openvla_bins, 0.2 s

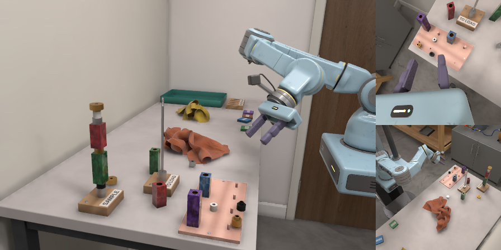R 154 18 737, -70 70 -14, -44 -27 85, 44. Base. Camera 399, 3 -96 -29

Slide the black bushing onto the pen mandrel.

125 164 125 128 129 128 111 128 128 128
